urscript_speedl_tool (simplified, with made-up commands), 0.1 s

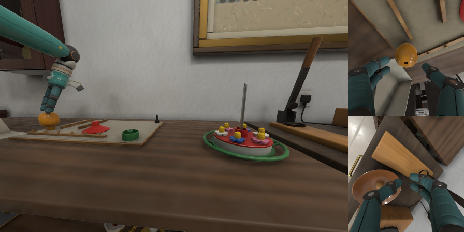R 520 -15 294, -13 92 38, -53 -39 75, 15, tips 0 -17 145, 12 16 147, -12 16 147. L -491 49 451, -24 93 -27, 75 0 -66, 68, tips 0 43 145, 12 -42 146, -12 -42 147. Base. Head 31 10. Camera 145, 0 17 99, 100 0 0

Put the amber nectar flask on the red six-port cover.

right: speedl(in_tool([0.000, 0.000, 0.000, 0.00, 0.00, 0.00]), a=5)
right: rq_move(224)
right: set_thumb([0.000, 0.000, 0.000])
right: set_index([0.000, 0.000, 0.000])
right: set_middle([0.000, 0.000, 0.000])
left: speedl(in_tool([0.030, 0.005, 0.082, -0.09, 0.04, -0.05]), a=5)
left: rq_move(117)
left: set_thumb([0.000, 0.000, 0.000])
left: set_index([0.000, 0.000, 0.000])
left: set_middle([0.000, 0.000, 0.000])
set_base([0.000, 0.000, 0.00])
set_head([0.00, 0.00])
